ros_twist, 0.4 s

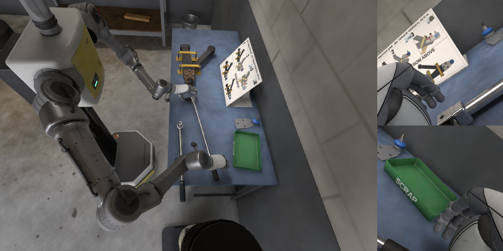R 665 -347 125, 6 3 -100, 99 11 7, 43, tips 14 21 134, 25 81 135, 7 80 136, -11 81 131. L 585 168 38, 46 7 -89, -88 -12 -46, 66, tips 12 -9 134, 24 -91 135, 7 -91 135, -11 -92 132. Base. Camera 442 -614 1025, 10 49 -87, 99 -8 7

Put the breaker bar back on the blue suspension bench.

right_twist: {linear: {x: 0.000, y: 0.000, z: 0.000}, angular: {x: 0.00, y: 0.00, z: 0.00}}
right_gripper: {position: 0.043}
right_thumb: {thumb_x: 0.000, thumb_y: 0.000, thumb_z: 0.000}
right_index: {index_x: 0.000, index_y: 0.000, index_z: 0.000}
right_middle: {middle_x: 0.000, middle_y: 0.000, middle_z: 0.000}
right_ring: {ring_x: 0.000, ring_y: 0.000, ring_z: 0.000}
left_twist: {linear: {x: 0.063, y: 0.010, z: 0.003}, angular: {x: 0.00, y: -0.01, z: -0.13}}
left_gripper: {position: 0.061}
left_thumb: {thumb_x: 0.000, thumb_y: -0.003, thumb_z: -0.001}
left_index: {index_x: 0.000, index_y: 0.000, index_z: 0.000}
left_middle: {middle_x: 0.000, middle_y: 0.000, middle_z: 0.000}
left_ring: {ring_x: 0.000, ring_y: 0.000, ring_z: 0.000}
cmd_vel: {linear: {x: 0.000, y: 0.000}, angular: {z: 0.000}}
